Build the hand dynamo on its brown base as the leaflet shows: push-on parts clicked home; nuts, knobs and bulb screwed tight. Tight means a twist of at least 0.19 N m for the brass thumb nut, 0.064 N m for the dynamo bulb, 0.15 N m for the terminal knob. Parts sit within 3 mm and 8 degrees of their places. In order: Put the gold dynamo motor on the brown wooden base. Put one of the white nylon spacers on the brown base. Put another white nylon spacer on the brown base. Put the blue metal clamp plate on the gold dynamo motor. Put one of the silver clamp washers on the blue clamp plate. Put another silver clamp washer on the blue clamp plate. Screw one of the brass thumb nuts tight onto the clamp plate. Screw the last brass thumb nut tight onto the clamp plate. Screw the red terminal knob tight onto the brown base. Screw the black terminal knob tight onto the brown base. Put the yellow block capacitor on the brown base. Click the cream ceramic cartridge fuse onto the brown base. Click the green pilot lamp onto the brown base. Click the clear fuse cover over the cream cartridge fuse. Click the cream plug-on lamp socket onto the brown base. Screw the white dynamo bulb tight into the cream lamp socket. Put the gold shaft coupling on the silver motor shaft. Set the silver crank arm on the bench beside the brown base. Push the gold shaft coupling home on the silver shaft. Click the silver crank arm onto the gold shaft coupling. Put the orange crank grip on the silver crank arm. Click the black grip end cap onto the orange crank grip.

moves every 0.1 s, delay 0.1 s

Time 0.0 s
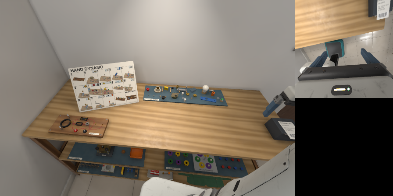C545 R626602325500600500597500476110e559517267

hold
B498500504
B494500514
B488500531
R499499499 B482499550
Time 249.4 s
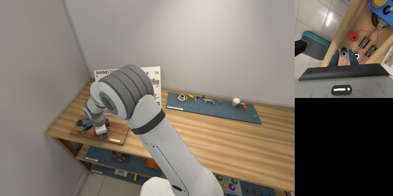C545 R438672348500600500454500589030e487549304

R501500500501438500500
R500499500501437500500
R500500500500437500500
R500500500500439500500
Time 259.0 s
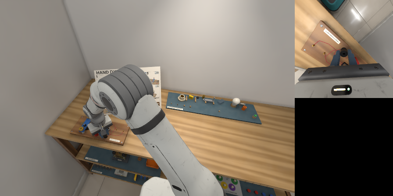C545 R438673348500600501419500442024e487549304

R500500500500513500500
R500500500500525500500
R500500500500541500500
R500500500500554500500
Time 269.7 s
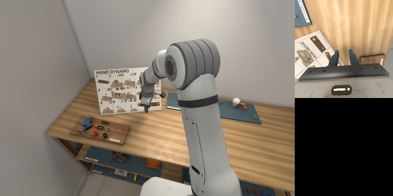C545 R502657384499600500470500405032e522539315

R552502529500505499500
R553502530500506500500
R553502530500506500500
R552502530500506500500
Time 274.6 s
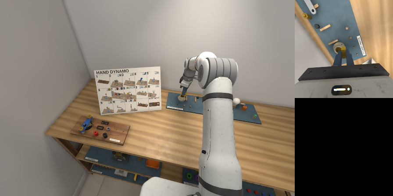C545 R561659419500600500447501415013e553560337

R447497475499496501500
R446497475499496501500
R446498476499497500500
R446499476500496500500
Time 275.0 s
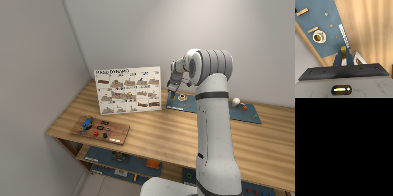C545 R539658409500600500452500412013e542551331

R446500476500496500500
R447499476500496501500
R446500476500497500500
R446500477500496500500
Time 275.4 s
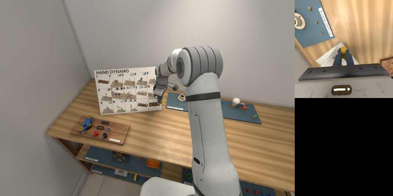C545 R517658400500600500457500410013e532546326

R446501477499496500500
R446501477499496501500
R446501478500497501500
R446501478500497500500
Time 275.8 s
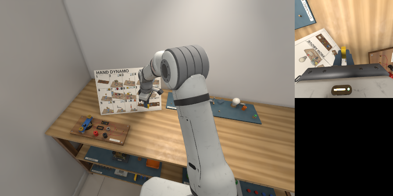C545 R495658390500600499461500408013e521544321

R446501477500496500500
R445502477500496501500
R445502478500496501500
R446502478500496500500
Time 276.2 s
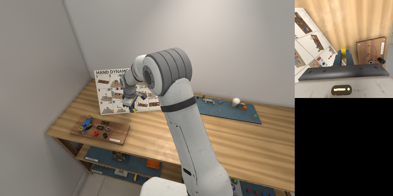C545 R473659381500600500466500406013e510545317

R446503478500496500500
R446504477500496500500
R446504478500496501500
R446506478500497501500
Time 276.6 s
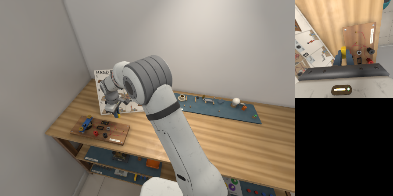C545 R451660372501600500471500404013e499548313

R448510479500497501500
R452515480500497500500
R463518485500497500500
R478519491
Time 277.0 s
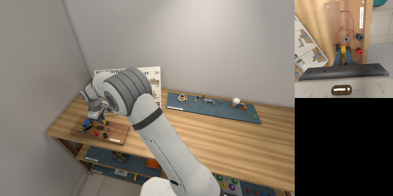C545 R431665364501600500476500403013e487554310

R491515496
hold
hold
R500499500
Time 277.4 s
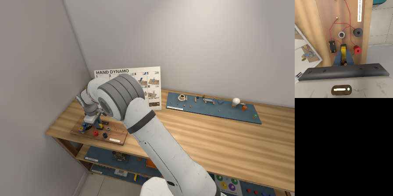C545 R427670362500600500477500403013e482559310

hold
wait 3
R500503500
R500506500
R499507500
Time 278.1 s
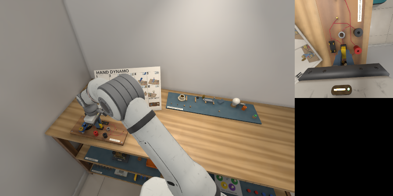C545 R427671363500600500477500403013e482559311

R499505500
R500506500
R501508500
hold
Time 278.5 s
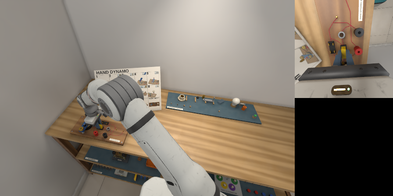C545 R426673363500600500477500403013e481560311

R500503500
hold
hold
R500501499499500500526
hold
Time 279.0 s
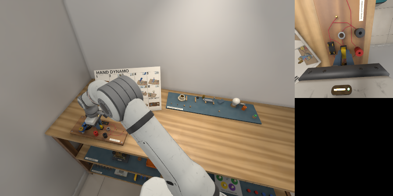C545 R426674363500600500477500403013e481561311

R500501500
hold
hold
hold
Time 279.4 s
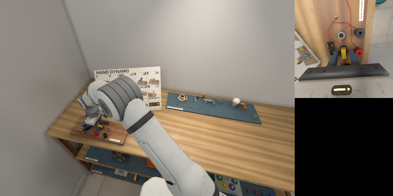C545 R426674363500600499477500403039e481561312

R500495500
R500486500
R503474500
R507464502501499500500
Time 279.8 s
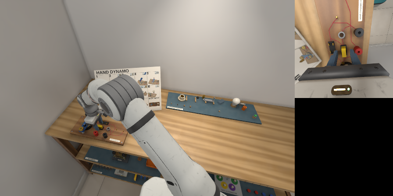C545 R427671363500600499477500403039e482560311

R519460505501497500500
R533463508501495500500
R546470510501494499500
R552478512501492499500
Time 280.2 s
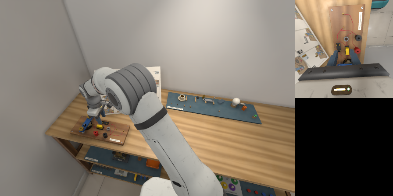C545 R436656365500600501481501402039e489550308

R554484513501492499500
R555487514501492499500
R556489514502492499500
R556491513502492499500
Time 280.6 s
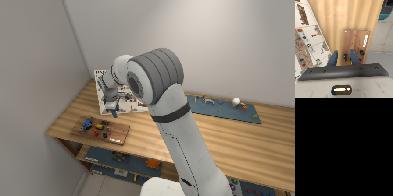C545 R458649370501600503492503400039e502541307

R556492513502492499500
R556493513501491499500
R556493514501491499500
R556493514501492499500
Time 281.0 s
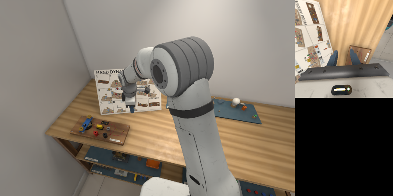C545 R481646375501600505505505400039e514534306

R556493514502492498500
R557494513502492498500
R556494513502492499500
R556495513501492499500
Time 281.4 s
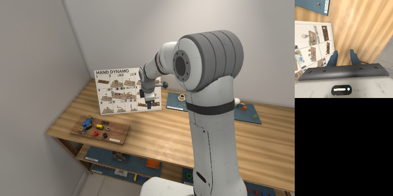C545 R504644381502600508516507402039e525531305

R556495514501492498500
R557495513501492498500
R557495513502491498500
R557495513502491499500
